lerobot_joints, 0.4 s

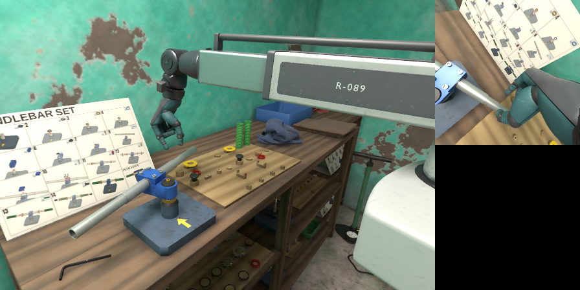R joints -21 92 156 3 -81 -9, 644 259 165, -38 -20 -90, 77 47 -43, 20, tips 15 19 122, 15 74 123, 6 36 87, -8 32 78, -18 33 70. Torso joints 687. Base. Camera -15 545 433, 77 -53 -36, -56 -83 2
{"j1.pos": -21.5, "j2.pos": 92.4, "j3.pos": 156.1, "j4.pos": 3.2, "j5.pos": -80.9, "j6.pos": -9.2, "grip.pos": 22, "thumb_x.pos": 14.8, "thumb_y.pos": 19.4, "thumb_z.pos": 122.2, "index_x.pos": 15.4, "index_y.pos": 73.5, "index_z.pos": 123.1, "middle_x.pos": 6.5, "middle_y.pos": 36.2, "middle_z.pos": 86.8, "ring_x.pos": -8.5, "ring_y.pos": 31.7, "ring_z.pos": 78.5, "little_x.pos": -18.2, "little_y.pos": 32.6, "little_z.pos": 70.4, "t1.pos": 686.9, "forward.pos": 0.0, "left.pos": 0.0, "turn_left.pos": 0.0}

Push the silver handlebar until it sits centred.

{"j1.pos": -18.3, "j2.pos": 88.9, "j3.pos": 138.6, "j4.pos": 3.2, "j5.pos": -75.7, "j6.pos": -14.8, "grip.pos": 18, "thumb_x.pos": 14.9, "thumb_y.pos": 22.4, "thumb_z.pos": 122.2, "index_x.pos": 14.4, "index_y.pos": 72.7, "index_z.pos": 123.1, "middle_x.pos": 6.5, "middle_y.pos": 36.0, "middle_z.pos": 87.3, "ring_x.pos": -8.5, "ring_y.pos": 31.6, "ring_z.pos": 77.5, "little_x.pos": -18.2, "little_y.pos": 32.6, "little_z.pos": 71.4, "t1.pos": 686.9, "forward.pos": 0.0, "left.pos": 0.0, "turn_left.pos": 0.0}
